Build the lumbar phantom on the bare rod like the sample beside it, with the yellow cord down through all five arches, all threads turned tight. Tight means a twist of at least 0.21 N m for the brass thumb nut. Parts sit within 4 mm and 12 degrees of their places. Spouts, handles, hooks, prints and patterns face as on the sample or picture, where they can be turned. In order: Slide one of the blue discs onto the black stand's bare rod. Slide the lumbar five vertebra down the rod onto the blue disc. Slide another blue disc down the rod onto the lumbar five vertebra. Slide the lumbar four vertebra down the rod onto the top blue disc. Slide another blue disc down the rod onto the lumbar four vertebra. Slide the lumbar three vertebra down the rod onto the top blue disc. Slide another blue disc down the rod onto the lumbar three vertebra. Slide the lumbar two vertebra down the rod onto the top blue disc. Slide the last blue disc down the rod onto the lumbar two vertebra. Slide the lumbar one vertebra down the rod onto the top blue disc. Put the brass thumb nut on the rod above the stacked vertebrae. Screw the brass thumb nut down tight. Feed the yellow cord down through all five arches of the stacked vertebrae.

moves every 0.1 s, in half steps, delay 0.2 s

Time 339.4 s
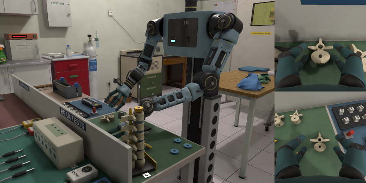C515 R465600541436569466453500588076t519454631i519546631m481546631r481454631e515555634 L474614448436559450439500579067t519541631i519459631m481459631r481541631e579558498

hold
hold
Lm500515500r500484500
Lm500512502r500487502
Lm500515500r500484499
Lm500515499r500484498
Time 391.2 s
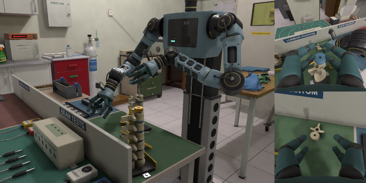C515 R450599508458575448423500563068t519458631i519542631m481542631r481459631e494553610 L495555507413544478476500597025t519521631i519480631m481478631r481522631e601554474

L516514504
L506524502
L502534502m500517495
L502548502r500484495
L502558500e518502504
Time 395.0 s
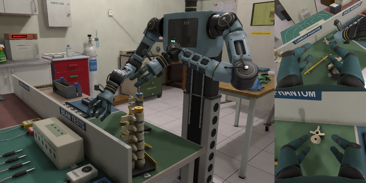C515 R449601503452575453430500571057t519463631i519536631m481536631r481463631e496555603 L498557490420558482493521598045t519530631i519470631m481470631r481530631e604542460

R498502484500512500500 L553590435465530457500
R496504484500512500500 L551590437465530457500e520466480
R498504484500512500500 L549590437465530457500e510472484
R496504486500512500500 L549590439465530457500e504480488
R498504486500512500500 L549590439465530457500e498488492
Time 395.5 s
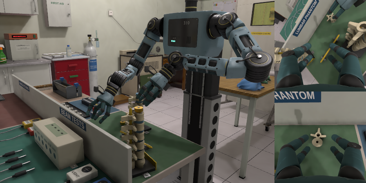C515 R448601499448574458437500577057t519463631i519536631m481537631r481463631e498556596 L507575474436574480524543587045t519530631i519470631m481470631r481530631e612533454

R498502486500512500500 L547588441465530457500
R500504488500510500500 L543580447469528461500
R500502492 L535566457473522468500
R500500496500504500500 L524546470480516478500
L514524486
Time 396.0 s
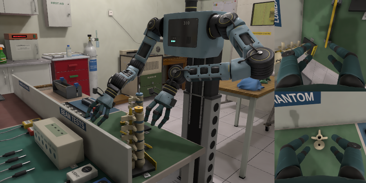C515 R448603496445575462444500583057t519463631i519536631m481537631r481463631e500556590 L517594461455585472556551566045t519530631i519470631m481470631r481530631e612530452

hold
R500500502
hold
hold
hold
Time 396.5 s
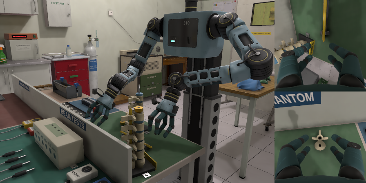C515 R447603495444575463445500584057t519463631i519536631m481537631r481463631e500556589 L521600456462586467565550557045t519530631i519470631m481470631r481530631e611530452

hold
R500498504 L498498504
hold
hold
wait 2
R498514500
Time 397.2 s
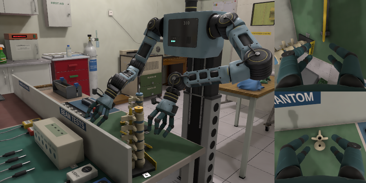C515 R447603496444575463445500584057t519463631i519536631m481537631r481463631e500556589 L520600457462586467565550557045t519530631i519470631m481470631r481530631e611531452

R494530496
R490544494498502502500
R490546492
R492540494
R496532496500500500500
R496522500
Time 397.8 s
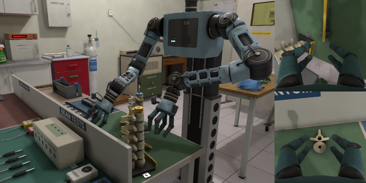C515 R446609494444574463446500584057t519463631i519536631m481537631r481463631e501555586 L520600457462586467565550557045t519530631i519470631m481470631r481530631e611531452

R498516500
R498510500
hold
R500500502
hold
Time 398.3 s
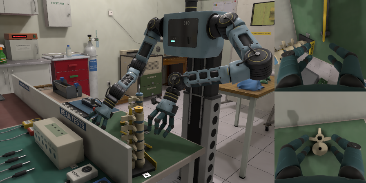C515 R445615493444574464446500584057t519463631i519536631m481537631r481463631e502555583 L520600457462586467565550557045t519530631i519470631m481470631r481530631e611531452

hold
Rm500486500r500514500
Rm500485499r500516499
Rm500485499r500516499
Rm500485498r500515498
Rm500484497r500516497
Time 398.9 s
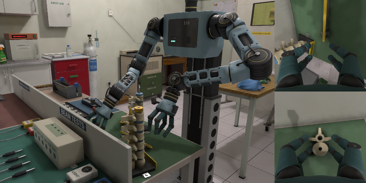C515 R445615493444574463446500584057t519463631i519536631m481528631r481473632e502555583 L520600457462586467565550557045t519530631i519470631m481470631r481530631e611531452

Rr500516496
hold
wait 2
R502474502e490496508
R508450504
R522420506498498500500
